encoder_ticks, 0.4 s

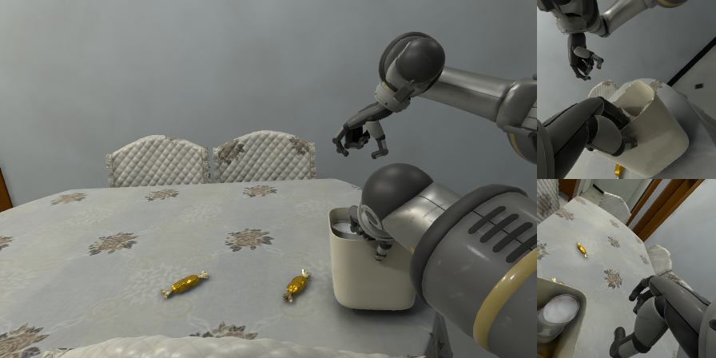R joints 150 51 -90 131 76 -105 105, 612 -175 238, 0 0 -100, 87 -50 0, 29, tips 13 10 91, 13 68 91, 5 37 62, -9 34 55, -18 33 50. L joints 109 43 -70 111 108 -56 -36, 616 4 137, -2 -27 -96, 6 96 -27, 7, tips 12 -30 105, 19 -49 105, 4 -49 105, -9 -36 47, -18 -35 43. Torso joints 99. Camera 745 470 413, 7 -95 -31, -100 -6 -6
3753,2629,1019,3540,2913,856,3240,29,13,10,91,13,68,91,5,37,62,-9,34,55,-18,33,50,3290,2542,1255,3312,3280,1413,1644,7,12,-30,105,19,-49,105,4,-49,105,-9,-36,47,-18,-35,43,99

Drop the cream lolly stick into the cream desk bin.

3760,2701,1033,3563,2917,854,3188,30,13,10,90,13,68,91,5,36,62,-9,34,55,-17,33,50,3261,2545,1247,3323,3259,1433,1635,0,14,-49,97,18,-38,101,4,-36,99,-9,-36,47,-18,-35,43,99
